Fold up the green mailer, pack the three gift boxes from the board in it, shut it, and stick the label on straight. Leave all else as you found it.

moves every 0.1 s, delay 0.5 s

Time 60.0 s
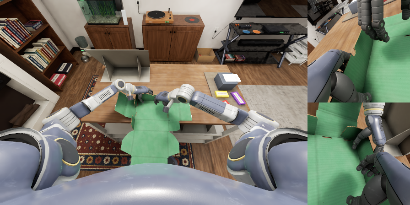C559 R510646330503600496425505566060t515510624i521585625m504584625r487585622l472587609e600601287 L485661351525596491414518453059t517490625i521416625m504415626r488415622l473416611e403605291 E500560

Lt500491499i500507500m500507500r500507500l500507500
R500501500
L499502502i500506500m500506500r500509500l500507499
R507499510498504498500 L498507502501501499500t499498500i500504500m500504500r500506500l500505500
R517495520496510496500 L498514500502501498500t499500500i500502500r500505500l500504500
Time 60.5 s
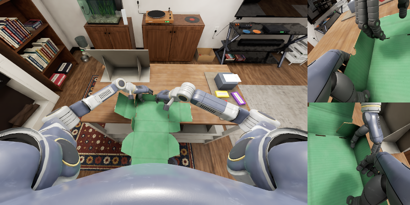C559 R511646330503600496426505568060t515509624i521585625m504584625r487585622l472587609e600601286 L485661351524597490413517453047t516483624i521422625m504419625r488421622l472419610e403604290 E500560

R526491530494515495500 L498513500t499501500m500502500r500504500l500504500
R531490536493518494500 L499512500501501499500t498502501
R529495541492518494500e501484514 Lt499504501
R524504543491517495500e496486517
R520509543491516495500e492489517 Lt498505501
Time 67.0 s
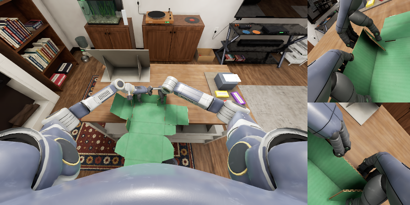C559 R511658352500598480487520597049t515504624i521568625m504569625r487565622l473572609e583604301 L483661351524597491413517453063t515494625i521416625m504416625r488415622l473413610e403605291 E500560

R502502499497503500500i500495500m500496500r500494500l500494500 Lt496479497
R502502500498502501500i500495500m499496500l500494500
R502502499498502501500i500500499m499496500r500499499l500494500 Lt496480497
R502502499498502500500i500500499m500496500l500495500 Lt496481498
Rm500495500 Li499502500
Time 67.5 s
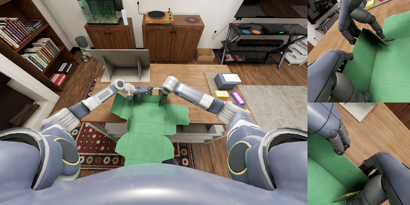C559 R511657349498597478492522597042t515505624i521561625m504563625r487556622l473564609e583605300 L483661351524597491413517453058t514488625i521415625m504416625r488415622l473413610e403605291 E500560

Rt500509500i500497499m500500499l500501500 Lt496482498
Rt500514500i500494499m500499499 Lt496483499
Rt500516499i500492498m501498498r501497499l500501500 Lt496484499
Rm501496498r501496499 Lt496485499
Rt501511499i499488497m500492498l500497500
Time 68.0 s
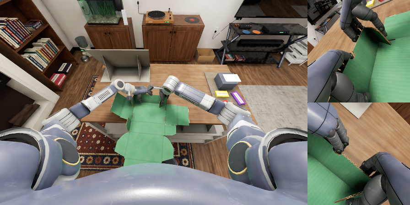C559 R512656347496597475496525597039t515505624i521560626m504558625r487555622l473554610e583605299 L484661351524597491413517453057t514487624i521415625m504416625r488415622l473413610e403605290 E500560

Rm500492499l500495500 Lt496486499i501499500
R500503502t501507499i499489497m500493499r500497499l500495500 Lt497487499
Rt500504499i499489497m500494498r500499500 Lt496488500
Lt496489500
Rt499502500 Lt496490500
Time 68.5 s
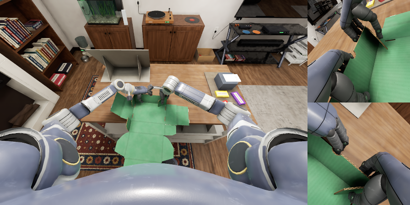C559 R512656347496597474496525597023t515519624i521558625m504557625r488554622l473555610e583605299 L484661351524597491413518453056t514487624i520417625m504416625r488415622l473413610e403605290 E500560

Rr500499500 Lt496491500
Rm501497499 Lt496492500
Lt496493500
Lt496493500
Rr500499500 Lt496494500
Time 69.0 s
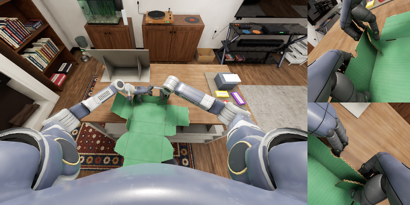C559 R512656347496597475497525597011t516526623i521553626m504551625r488551621l473549610e583605299 L484661351525597491413518453055t515486624i521416625m504416625r488415622l473413610e403605290 E500560

Lt496495500
hold
Lt496496500
hold
Rt499501500 Lt496497501
hold
Lt496497501
Lt496498501
hold
Lt496499501
hold
Lt497499500
hold
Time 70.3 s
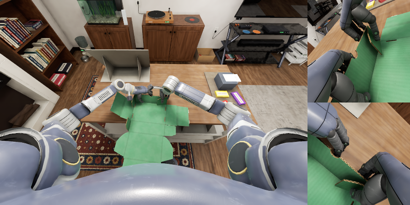C559 R512656347496597475496525597011t515526623i520552626m504551625r488549621l473549610e583605299 L484661351525596492413519454058t515489625i521416625m504416625r488415622l473413610e403606290 E500560

Rr500499500 Lt497500500
Rt500505499i500489495m500496498 L501520499
Rt500509498i499486494m500495498r500498499 L498516498501503497500
Rm500495498 L494512496500506497500
Rt500512497i498482492m501492498 L492508496500506497500t496502501
Rt500512497i499482492 L493505497500505498500t497506501e490501485
Rt500514497 L495504499t497509501e490499487
Rt500516496i498486493m500497498 Lt497510500e491501487
Lt498510499
Ri498487494 Lt498510499i499501500
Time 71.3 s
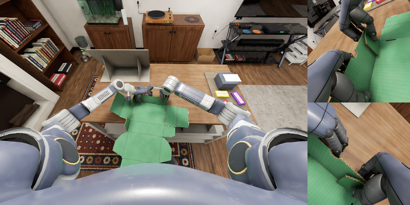C559 R512656346496597474496526597004t515529623i520549624m504547624r488548621l473549610e583606298 L483661349525596491412519457054t515485624i521416625m504416625r488415622l473413610e402606288 E500560

Lt499510499
hold
R501502503 L499506502500500500500t500508500
R502502506500498500500 L500506503500499500500
R503502509500497500500e508496498 L502506504500498500500t501507500i501500500
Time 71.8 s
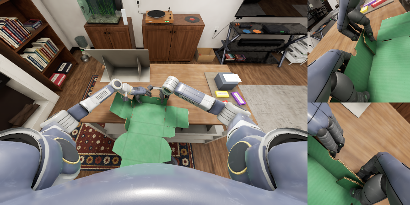C559 R511656345496597474496526597003t516527624i522546624m505544624r488547620l473549610e583606297 L481660348526596490410520461056t513487625i521415625m504416625r488415622l473413610e401606287 E500560

R504502510500496500500 L502506504500497500500
R504502510499496500500 L502506505500497500500
R504502510499496500500 L502506505500497500500
R504502511500496500500 L503506505500497500500t499505500
R504502511500496500500 L503506505500498500500
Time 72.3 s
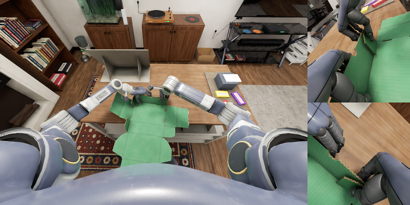C559 R512656346496597474495526597003t516527624i521546624m505545624r488547620l473549610e583605298 L482660348527596490411521460060t514491624i520416625m504416625r488415622l473413610e401606287 E500560

R504502511500496500500 L502506505500498500500t498504500
R504502511500497500500 L502505505500498500500
R504502510500497500500 L502505504500498500500i500500501
Lt497503500
Rt500517495i498489495m500496498 L500506502t496502499
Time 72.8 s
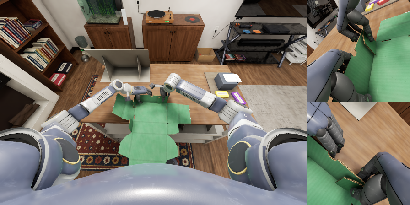C559 R513656350498596473489526596003t516527624i521546624m505545624r488547620l473549610e584603299 L483660350527596492413521455062t516492624i521416625m504416625r488415622l473413610e402606287 E500560

R501502503 L500506502501500500500t496501499
Li501502500
Ri495493497 Lt497500500
Lt497499500
Rt499518495i496492496 L499505503i500501499
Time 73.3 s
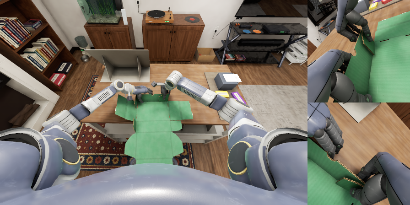C559 R515656354499596473484526595003t515527624i521546624m505545624r488547620l473549610e584602300 L484660351528596492415521451063t516493625i521415626m504416625r488415622l473413610e402606287 E500560

R502502504500500500500i499489495 L500505505500502500500t496498500
R503502505500502500500 L501505507t496498500
R502502505 L501505507500502500500t496498500
R501502504500502500500i501488495 L500505507501502500500
R501502503t500514496i502490495 L499504506502499501500t497499500
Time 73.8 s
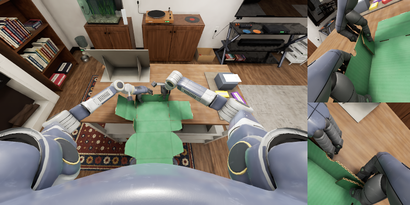C559 R515656354499596474484526595003t516527624i521546624m505544624r488547620l473549610e584602300 L485660351528596493415521451063t516493624i521416626m504416625r488415622l473413610e402606287 E500560

R501502503499501500500t500512497i501492496m499497498 L498503504502494502500i499500500e485496487
Ri500493497 L497501501503488502500i499499500e479495482
Rm500498499 L497500498504487501500i500499500
L499502496502491500500t500501500
L501506496500496500500t502501501
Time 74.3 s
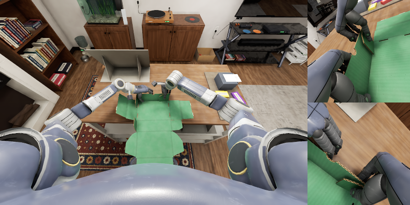C559 R516656355498597474486525596003t515527624i518545624m505544624r488547620l473549610e584602300 L485660352528596492414521453060t515491624i521417625m504416625r488415622l473413610e404606289 E500560

L501510499499500500500t503500500
Rm500496498 L500512501499503500500i500500501
Rt500514496i500491496 L501515501498506499500t503500500
Rt501516495i500490495m500495497 L502517500498509499500i500501501e500503496
Rt501518495 L502519499498511499500t503500501e501503497
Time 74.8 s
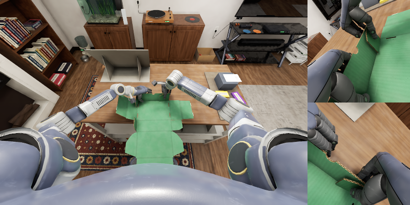C559 R516656355498596473487526596003t515527624i519546624m505545624r488547620l473549610e584602300 L484660352526597501423521440060t512490624i521415625m504416625r488415622l473413610e399605284 E500560

L502520499498510498500i501502500
Ri500491496 L502520498499507498500
L502520498t500501501i501502500
Ri499492497
Ri497496498 Lt499503501i500501499
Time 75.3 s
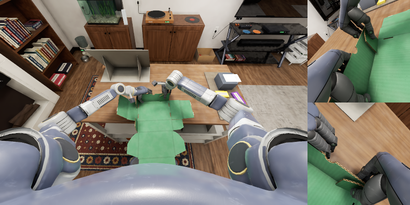C559 R516656355498596474487526596003t514527624i520545624m504545624r488547620l473549610e584602301 L485661352526596497420521444061t514491624i521414626m504416625r488415622l473413610e400605287 E500560

Lt498504501
R499502503t501512497i499497499m500497498
R499500502t501503500i501499500m500499500 Lt497505501
R499499502t500499500i501501500m500501500r500501500l500501500
R499498502t500497500i501502501m500502500r500503500l500503500 Lt496506501
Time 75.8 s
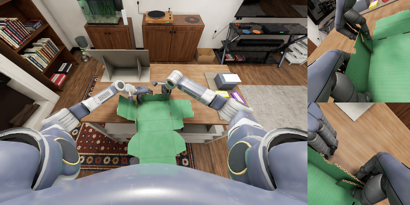C559 R516656356498596474487526596003t515527624i524545624m504544624r488547620l473549610e584602301 L485661352526596493415520451057t517488624i521416626m504416625r488415622l473413610e402605290 E500560

R500497501t500497499i502504501m500504499r500504500l500504500 Li500499501
R500497501t501496500i502507501m500507500r500508500l500506500
R500498502t501489500i501525500m500522501r500520501l499520500 Lt496507500
R500498502t501480500i498535497m500528502r500522501l499523500
R500496502501498500500t501475499i498536498m500526501r500523501l499524500 Lt496507500
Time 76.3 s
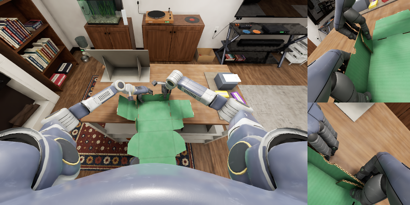C559 R516656355498596474487526596006t514525624i523546624m504546625r488548620l473550610e584602301 L485661351526596493415519451057t517489624i521417625m504416625r488415622l473413610e402605290 E500560

R498488500503493499500t501483499i497518499m500514500l500515500e513493497 Lt496507500
R497480498505489498500t500496500i498504501m500509500r500511500l501508499
R497477497506487497500t501503501i499497501l501506499 Lt495508499i500500499
R496480493506484498500t500506501m500503500
R493490481507479502500t500506500i500499500
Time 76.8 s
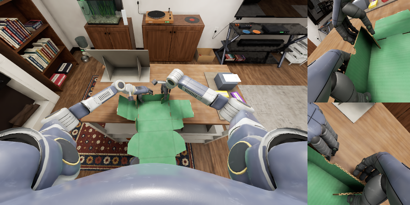C559 R516653355498597474487526596051t515508624i524575625m504572626r488570621l472572610e584601301 L485661352526596493415519451059t516489625i521416626m504416625r488415622l473413610e402605290 E500560

R490499470508475505500t499507500e527506471 Lt495508500
R490503465508473505500t499507500e527505468
R491508467507473505500e524504469 Lt495509501
R495522473503476503500t500503500e520504471
R500534479500480501500e516502476
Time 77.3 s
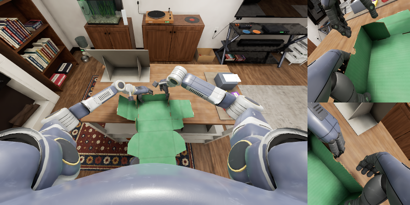C559 R515641351506599486464515592068t516501624i521585626m504584626r488584622l473587609e589597301 L485661351526596493415519451059t516490624i521416625m504416625r488415622l473413610e402605290 E500560

R502538483499482500500e513500481 Li500500501
R502535487500486500500e510500485 Lt495510500
R501526495500492500500e506503487
R500519501e503505489
R500517503
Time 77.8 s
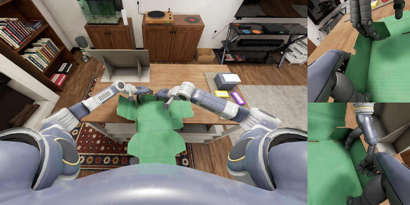C559 R511647333501600500425501566061t515509624i521584625m504584626r488584622l473587609e600600289 L485661352526596493415519451059t515489625i521416625m504416625r488415622l473413610e402605290 E500560

R500515503 Lt496510499
R500509503 Li501500500
hold
L498521500500501498500
Li500500499
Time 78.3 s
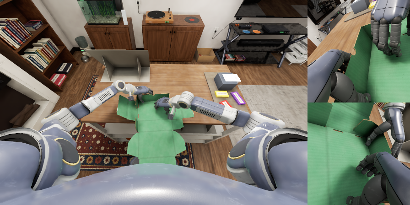C559 R511661327501600500414501552060t515509624i521584625m504584626r488584622l473587609e602600285 L485661352526596493415519451060t515490625i521416626m504416625r488415622l473413610e402605290 E500560

Rm501501500 Lt496510499
Ri499500500 L498520499
L498517499
L498513499
L498510500
